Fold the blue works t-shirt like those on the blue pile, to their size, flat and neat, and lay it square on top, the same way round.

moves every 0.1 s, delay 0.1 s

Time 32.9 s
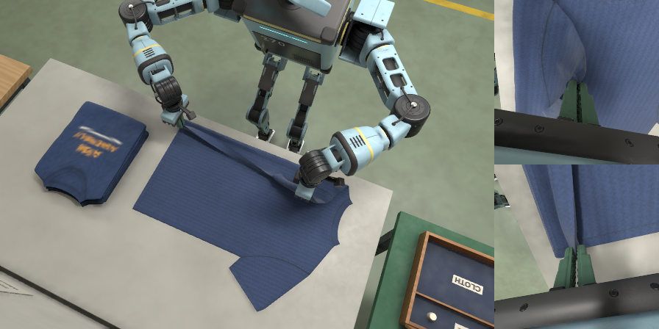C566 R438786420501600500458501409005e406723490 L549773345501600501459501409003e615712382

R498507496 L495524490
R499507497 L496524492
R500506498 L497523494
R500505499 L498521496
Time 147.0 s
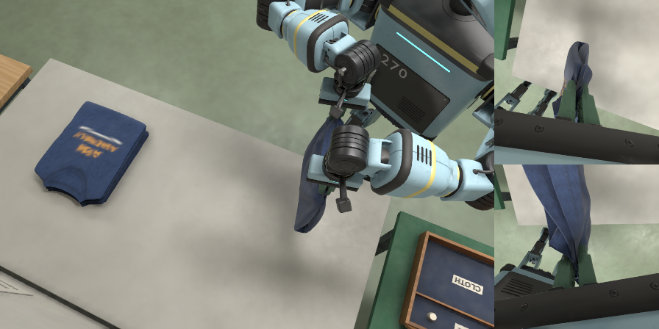C566 R559699374500600500402500519007e520666437 L550699322500600500402500519005e623662314

R495499510500489500500e497487514 L515499508501489500500
R496499510500489500500e496494512 L515499509500489499500
R496499510499489500500e497498510 L516498510500489500500
R495500510500488500500e496503509 L516501510500488500500
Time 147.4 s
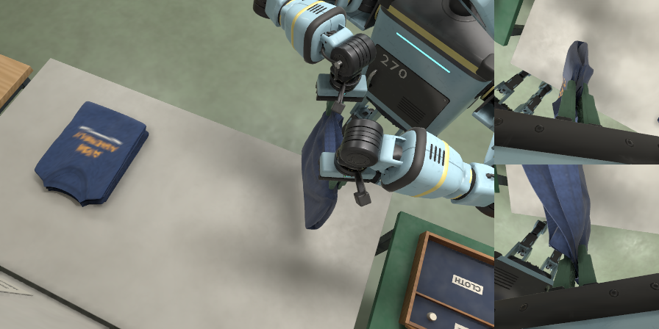C566 R557699378500600500400500504007e519661443 L556699325500600500400500504005e628662310

R495499509500488500500 L516499510500488500500
R496500508500488500500 L516500511501488499500
R495500508500488500500 L517500511501488500500
R495499508500488501500 L516500512500488500500
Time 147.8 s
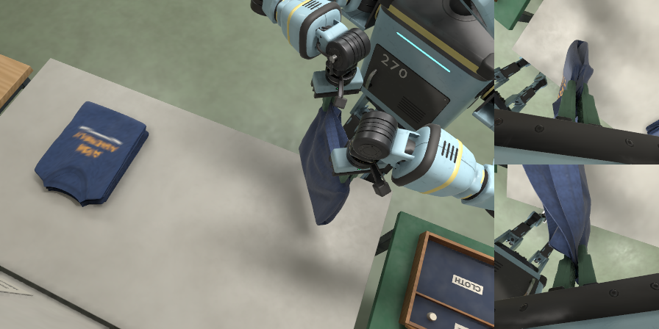C566 R555700382500600500401500486007e517662447 L563699330500600500401500486005e634662307

R496500508500489501500 L516499512500488500500
R496500507500489500500e498496509 L516499513500488499500
R496500506500488500500e499490510 L516499512500489500500
R496499506500488500500e499493509 L515500513500489500500
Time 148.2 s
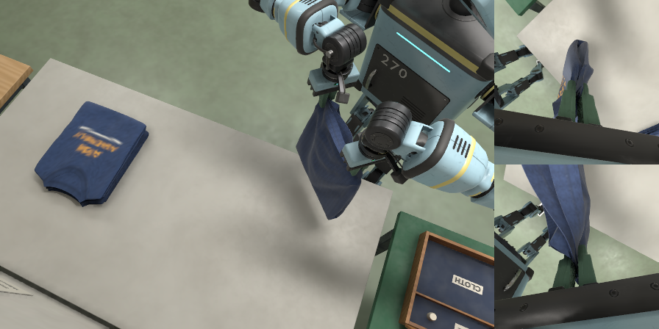C566 R553700385500600500405500470007e516663450 L570699335500600500405500469005e638661304

R497500506500489500500 L515500513501489500500
R497499505500490500500 L514499513501489500500
R497500504500490501500 L513500512500490499500
R497500504500490501500 L512500512500490499500
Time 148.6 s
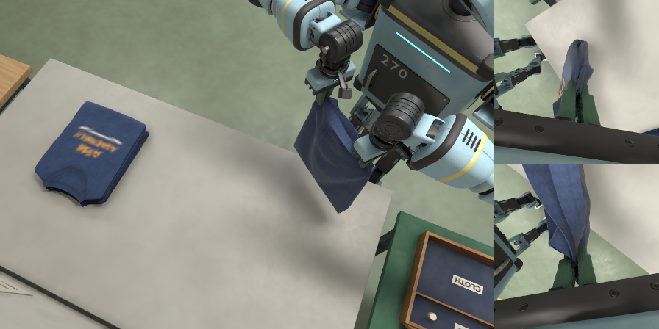C566 R552699387500600500411500455007e515662453 L576699340500600500411500455005e641660303

R498500504500491500500 L511500512500491500500
R498500503500491500500 L511499511500491500500
R498500502500492500500 L510499511500492500500
R498500502500493500500 L509499510500493500500
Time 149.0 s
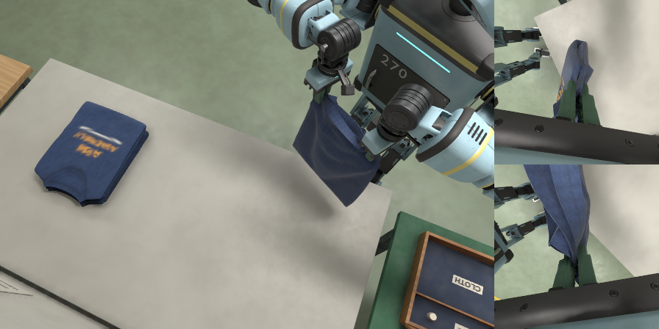C566 R551700389500600500418500443007e515663455 L581699345500600500418500443005e643659303

R499499502500493500500 L508500509500493500500
R499499502500494500500 L507500507500494500500e504495500
L504500504501496500500
hold
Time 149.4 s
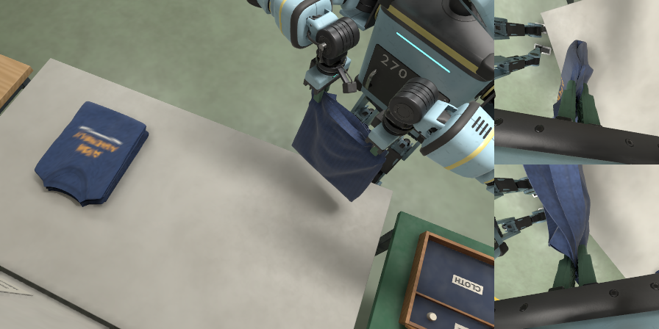C566 R550699390500600500423500436007e514664455 L584699349500600500423500436005e644658303

L500500500
hold
hold
hold
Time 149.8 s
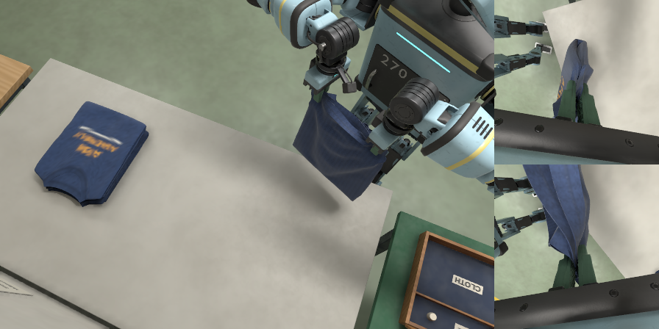C566 R550700390500600500423500436007e514664455 L584699349500600501423500436005e644657302

hold
hold
R500500500500499500500
hold
hold
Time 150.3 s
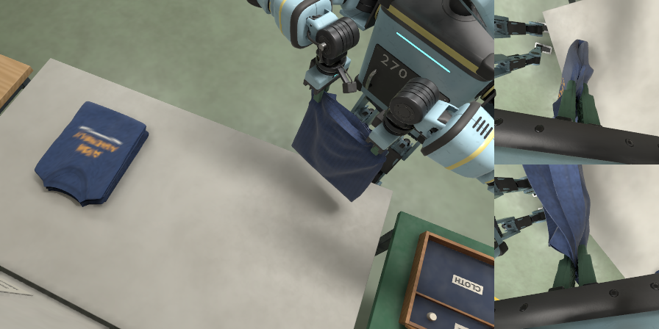C566 R550700390500600500423500436007e514664455 L584699349500600501423500436005e644657303

hold
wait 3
B500499500
B501498501
B501496501
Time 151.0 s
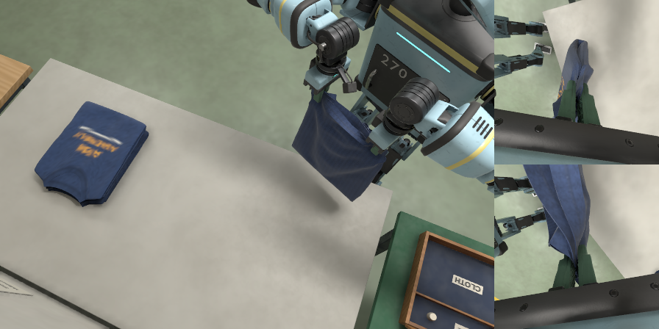C566 R550700390500600500423500436007e514664456 L584699349500600501423500436005e644657303

B501495501
B502493502
B503491502
B503490503
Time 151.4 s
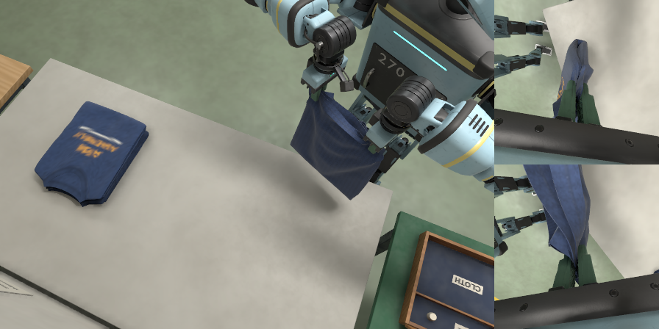C566 R548700391500600500424500436007e512664456 L583699350500600501424500435005e643657304

B503489503
B503487504
B504485504
B505484504
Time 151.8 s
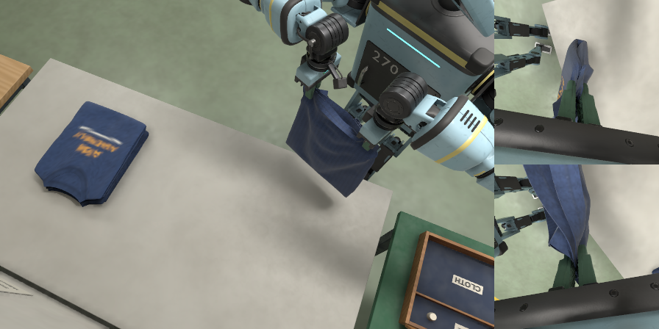C566 R544700393500600500424500435007e508664458 L579699353500600501424500435005e640657307

B505482505
B505481505
B506480506
B506478506
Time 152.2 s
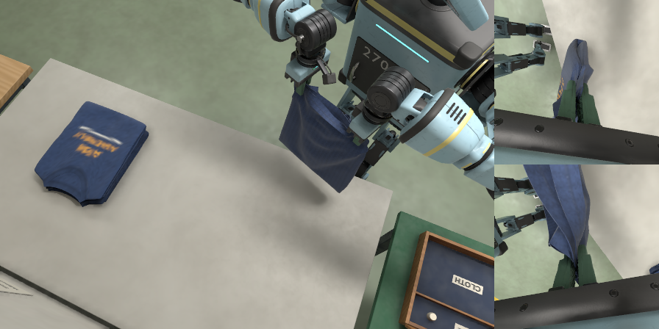C566 R538700396500600500425500434007e501664461 L573699356500600501425500434005e635657311

B506477506
B507476506
B507474507
B508473508
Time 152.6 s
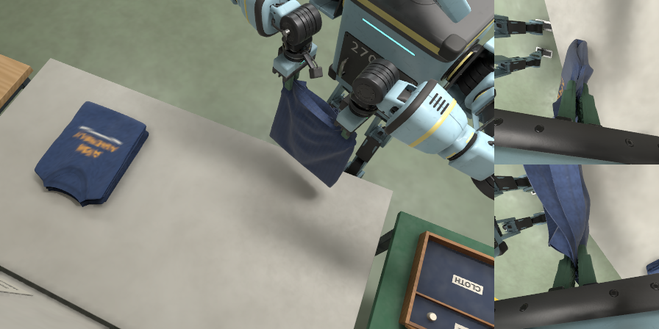C566 R530700400500600500426500432007e492664464 L566699361500600501426500432005e629657317

B508472508
B508471508
B508469508
B509468509
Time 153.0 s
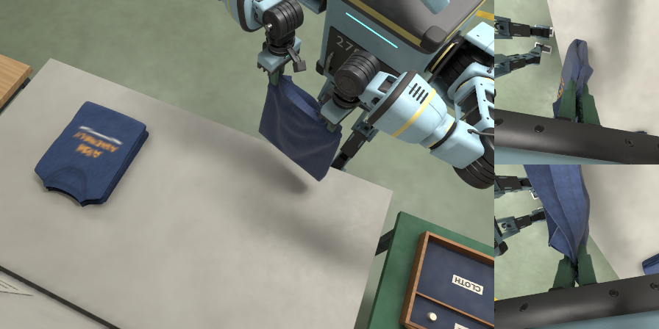C566 R520700405500600500428500431007e481664467 L557699367500600501428500430005e621657324

B510467509
B510467509
B510466509
B510465510
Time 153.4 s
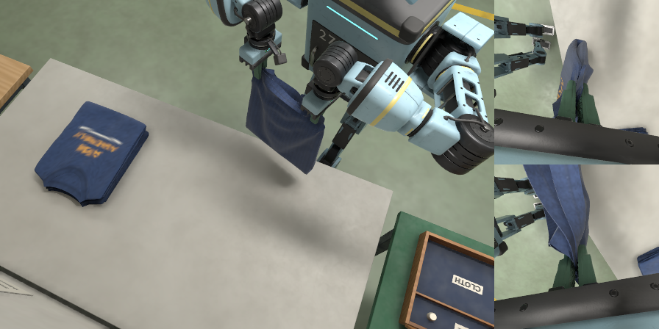C566 R508700410500600500430500429007e468664471 L546699373500600501430500429005e612657331

B510463510
B510462510
B510462510
B511462511
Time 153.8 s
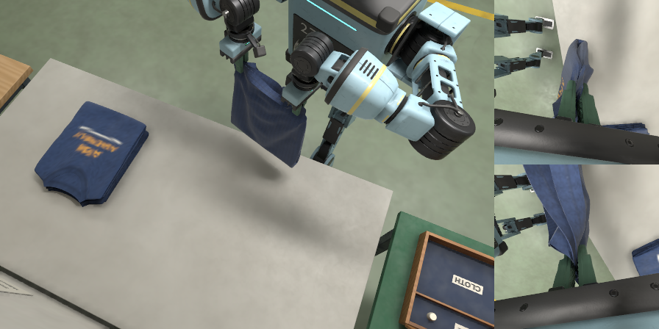C566 R495700415500600500432500427007e453664475 L534699379500600501432500426005e601657340

B511462511
B511461511
B511460511
B512459511
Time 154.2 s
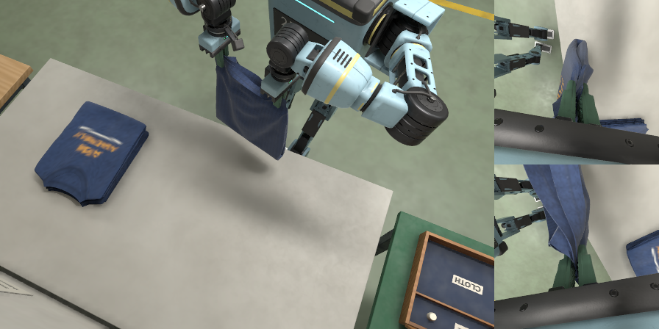C566 R482700420500600500435500424007e437664479 L522699386500600501435500424005e590657349

B512459511
B512459511
B512459511
B512458511
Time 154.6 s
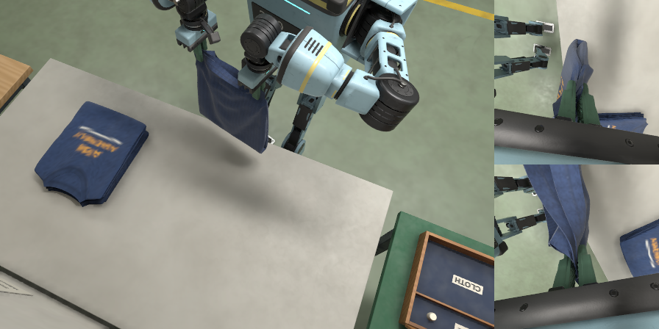C566 R466700425500600500437500422007e420664483 L508699392500600501437500422005e577657357

B512458511
B512458512
B512459512
B511459511
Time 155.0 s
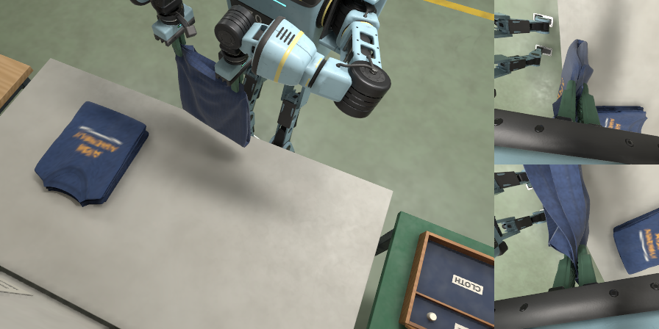C566 R451700430500600500440500420007e403664485 L493699398500600501440500420005e564657365

B511459511
B512458511
B512459511
B512459511
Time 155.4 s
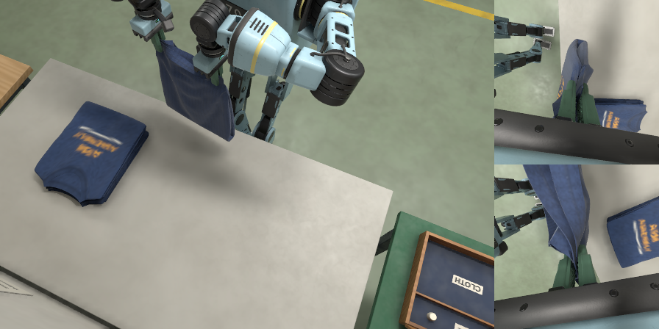C566 R436699434500600500442500418007e386664488 L479699404500600501443500418005e551657373

B511460511
B511460511
B511460511
B511461511
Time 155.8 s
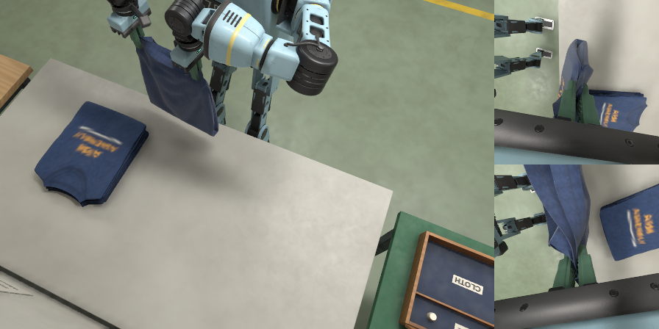C566 R421700437500600500445500416007e369664490 L465699408500600501445500416005e538657381

B511462511
B511462510
B511463510
B510464510
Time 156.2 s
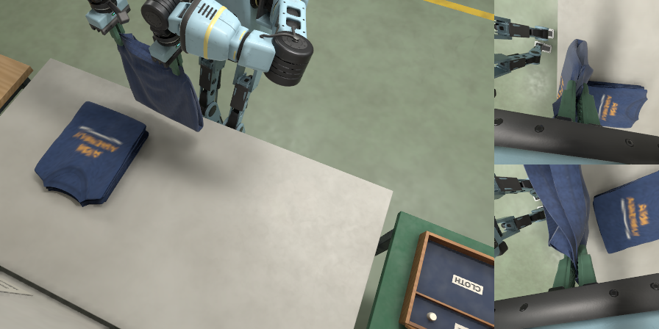C566 R406700440500600500448500415007e353664491 L452699412500600501448500415005e525657387

B510464510
B510465509
B510467509
B509468509
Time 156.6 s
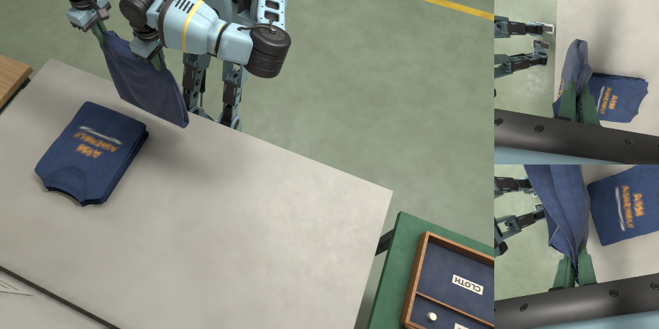C566 R393700442500600500450500413007e338664491 L439699416500600501450500413005e513657393

B509468509
B508469508
B508471508
B508472508
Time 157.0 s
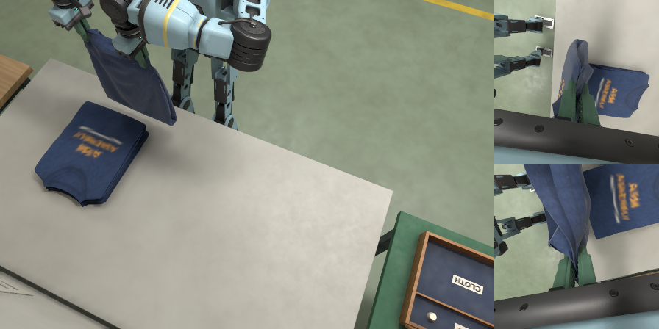C566 R381700444500600500453500412007e324664491 L428699419500600501453500412005e502657398

B508473508
B507474507
B507475506
B507477506
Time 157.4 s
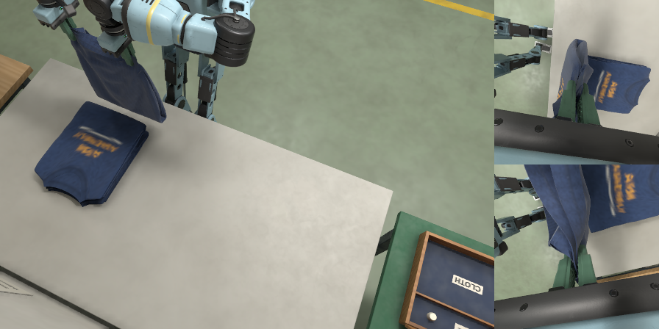C566 R371700445500600500455500411007e313664491 L418699421500600501455500411005e493657401

B506478506
B505479506
B505481505
B505483505
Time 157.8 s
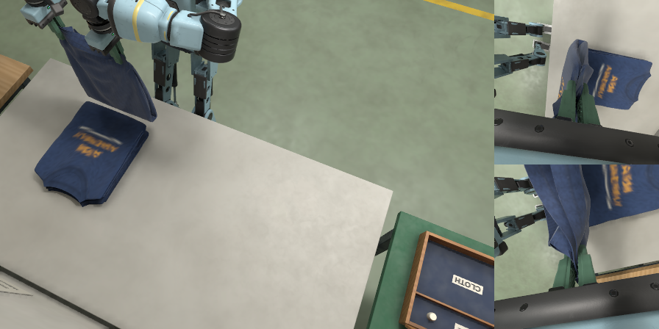C566 R363700446500600500456500410007e304664491 L410699422500600501456500410005e485657404

B505484504
B504485504
B504487504
B503488503
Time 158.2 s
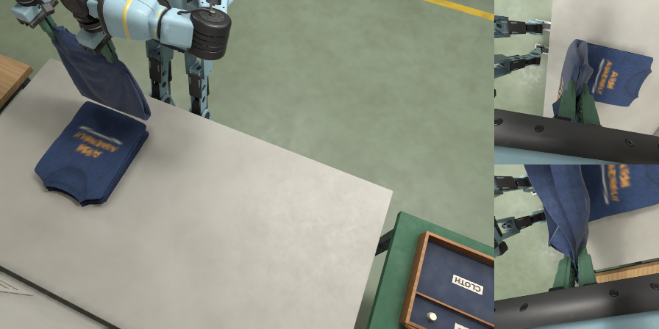C566 R356700446500600500457500410007e297664491 L404699423500600501457500410005e479657406

B503490503
B502492502
B502493502
B502494501
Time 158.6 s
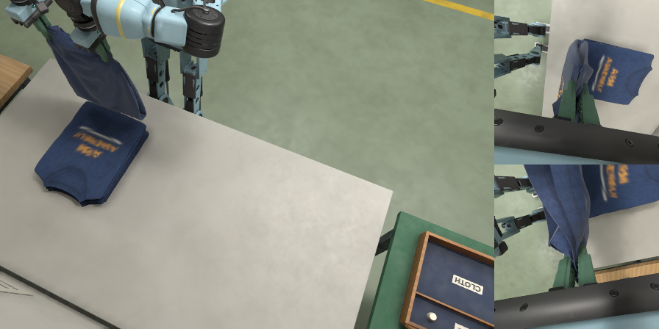C566 R353700446500600500458500409007e292664490 L401699424500600501458500409005e476657408

B501496501
hold
hold
hold
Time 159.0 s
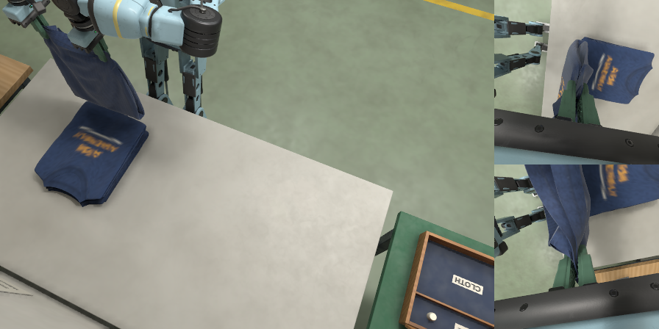C566 R351700446500600500458500409007e291664490 L400699424500600501458500409005e474657408

hold
hold
hold
hold
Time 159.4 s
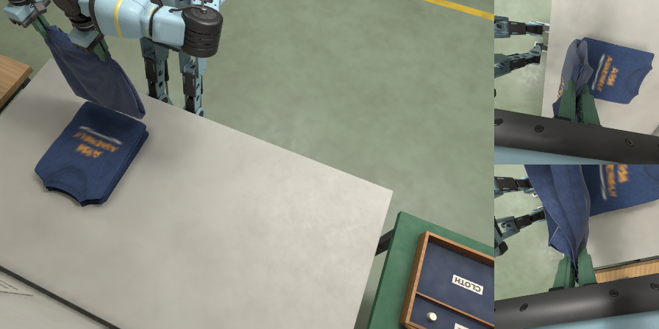C566 R352700446500600500458500409007e291664490 L400699424500600501458500409005e474657408

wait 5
R500501500500498500500 L502502501500499500500
R501503500 L504504501499498500500
R501507502500498500500 L504507502499498499500
R502510503 L504510503
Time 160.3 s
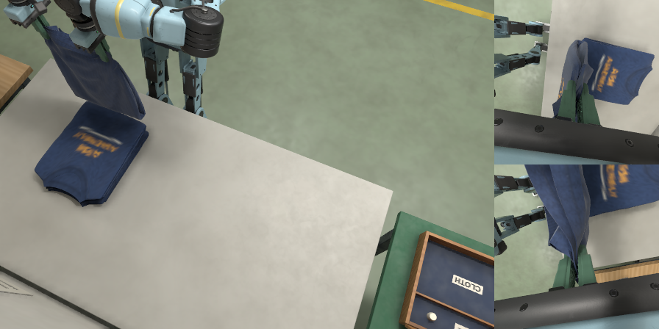C566 R352700446500600500460500409007e291664490 L401700425500600500459500409005e475658408

R502512503 L504512503
R502512502 L504512501
R501512501 L504512500
R500512500 L504512499
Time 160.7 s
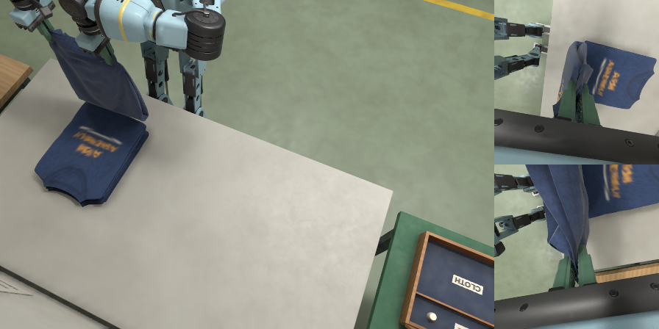C566 R353705447500600500460500408007e290667490 L402705425501600500460500408005e476660408

R499512498 L502512498
R499511496 L499511496
R497510493 L497510493
R496509490 L495509490
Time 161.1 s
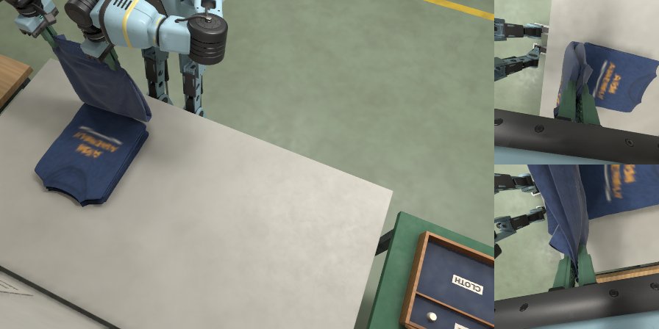C566 R352710447500600500460500408007e290670490 L403710424501600500460500408005e477663407

R495509487 L494509488
R494509485500500500500 L494509486
R493510484 L493509483
R492510482 L492510481
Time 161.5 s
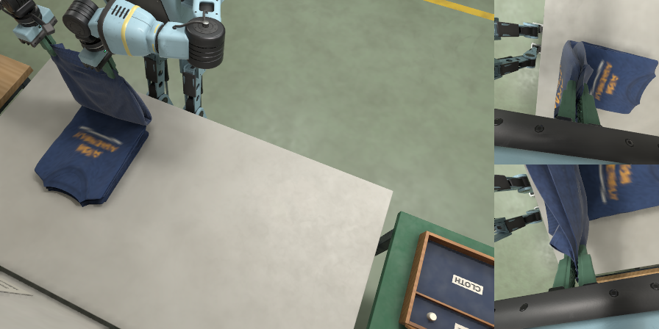C566 R350714441500600500460500408007e290672489 L401714420501600500460500408005e476665406

R492511480 L492512480
R491513478 L491513479
R491515477e504505494 L490515478
R491517477e505505494 L490517476e493507499
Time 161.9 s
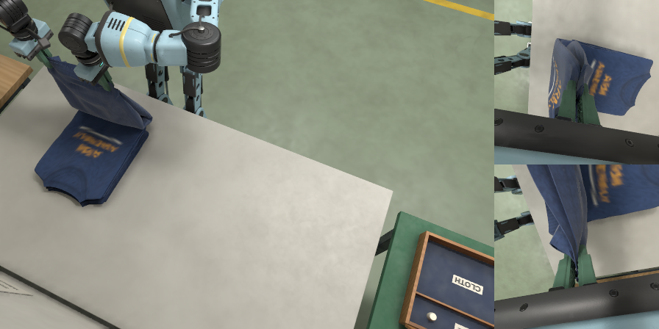C566 R346719433500600500460500408007e292675487 L397719411501600500460500408005e473669406

R490518476 L490519476e492507499
R490520476 L490519477
R491522478 L491522478
R491520478 L491520478
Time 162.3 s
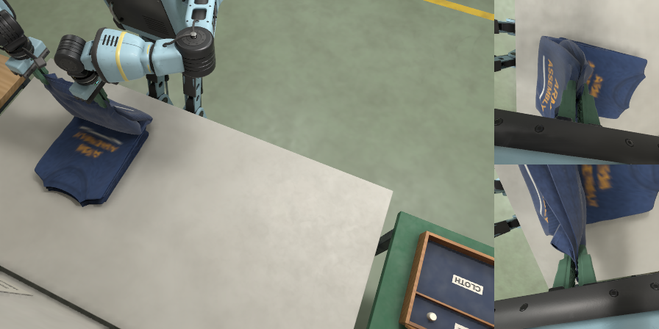C566 R342727423500600501460501408007e294679483 L393727401501600500460501408005e469673405

R492518480 L492518480
R493516484 L493516483
R496509490 L496509491
L498503497
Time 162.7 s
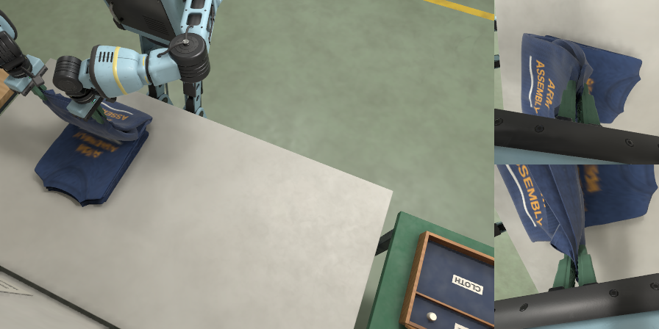C566 R339735415500600501460500408007e297683480 L389735393501600500460500408005e465677405

R500499500
hold
hold
hold
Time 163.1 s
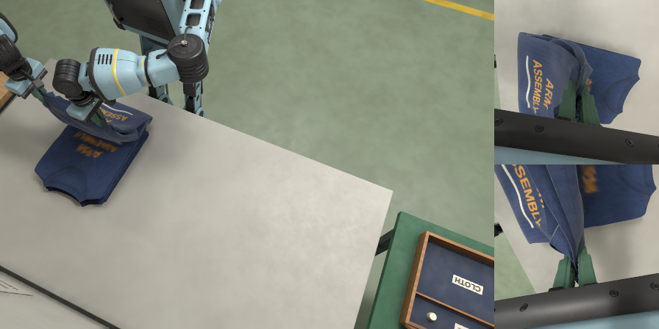C566 R338736414500600500460500408007e298683480 L389736392501600500460500408005e464678405

hold
hold
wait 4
R500498500 L500498500
Re497499499 Le502500497
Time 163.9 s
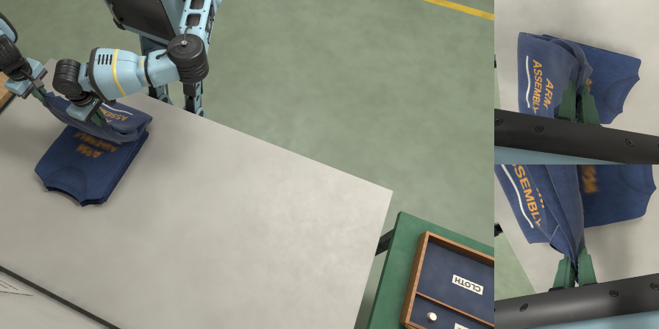C566 R338736414500600500460500408007e298683480 L389736392501600500460500408005e464678405

L500498500
R500500501e493507496 Le502506493
Re492508495 Le503508491
Re491513493 Le502514489
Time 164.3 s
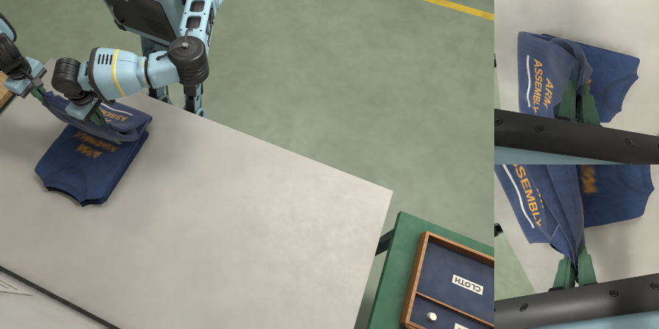C566 R338735414500600500460500408007e296684479 L389735392500600500460500408005e464678403

R500496499e492510494 Le502510490
Re493512493 Le501511491
Re493515493 Le501514491
Re494515493 Le501515491
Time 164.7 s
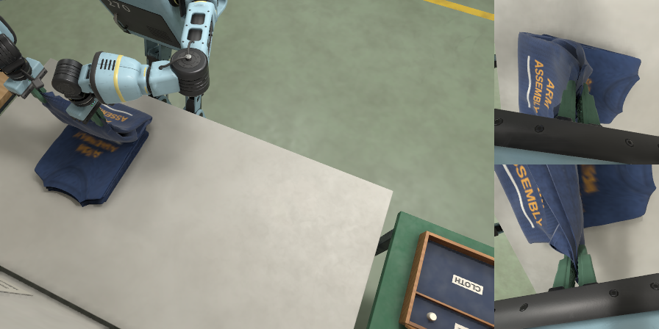C566 R338736414500600500460500408007e293689476 L389736392500600500460500408005e465684399

Re495515493 Le500515492
Re496515493 Le499515493
R499499500e497515494 Le499515495
R499500500e498514495 Le498515495
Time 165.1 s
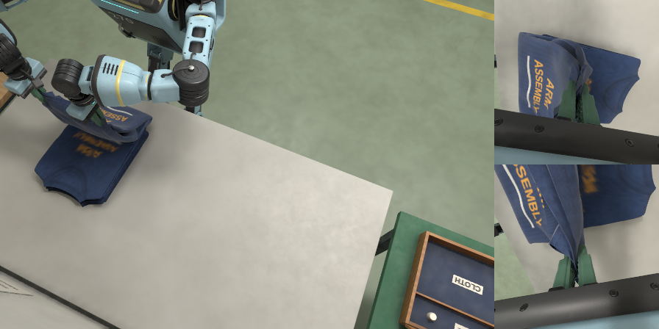C566 R338736414500600500460500408007e290696473 L389735392500600500460500408005e465691395

Re499514495 L500500500e499514496
Re500514495 Le498514496
Re500511496 Le498511498
R500501500e500511496 L500501500e498511498
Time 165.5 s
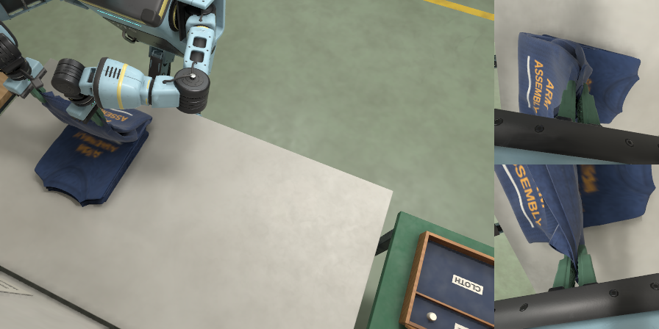C566 R338735414500600500460500408007e290702471 L389735392500600500460500408005e464697394

Re500511496 Le498512498
Re501508497 Le498509499
hold
R500501500e501505499 L500501499e499506499
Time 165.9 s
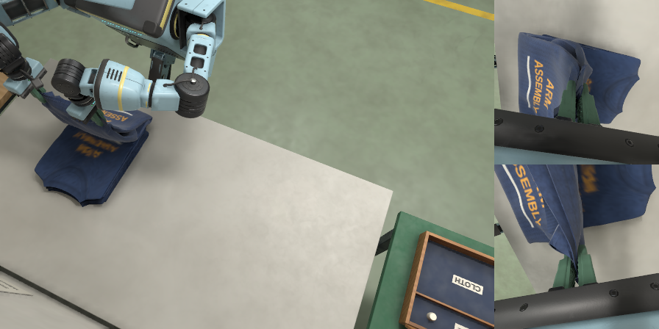C566 R338736414500600500460500408007e290707469 L389736392500600500460500408005e463701393

R500501500e500504498 Le500504500
Re499505500 L500503500
hold
hold
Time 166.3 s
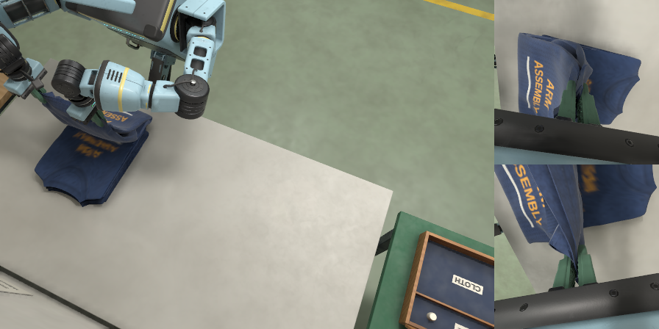C566 R338736414500600500460500408007e290708469 L389736392501600500460500408005e462703393

hold
hold
hold
R498504494e501496500 L498505494500499501500e500500500
R496509489e502492500 L496510489e500496501
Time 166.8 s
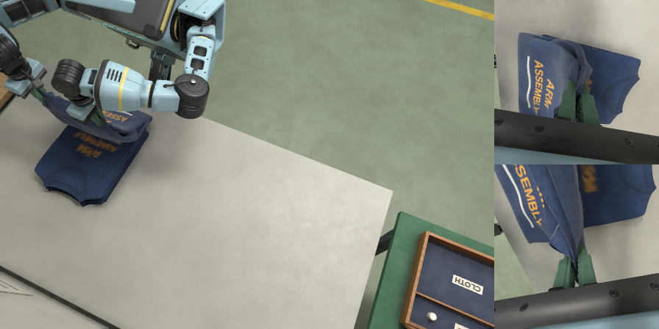C566 R338736414500600500460500408007e290708469 L389736392501600500460500408005e462702393

R495514484501500500500e503494499 L494514484501499500500
R493516481e506495495 L492516481502500500500
R491519479502499499500e506502494 L491519479502500499500
R491520479502499499500e507506492 L491520479502500499500
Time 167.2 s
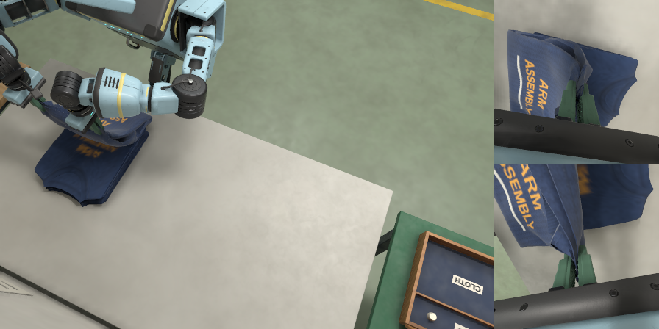C566 R336741408500600501460501408007e292706468 L386741386500600502460502408005e461703393

R492523480502500499500 L492523480502500499500
R492521480502500499500 L492521480502499500500
R492523481502500499500 L492523481502499499500
R492522481502500499500 L492522482502500499500
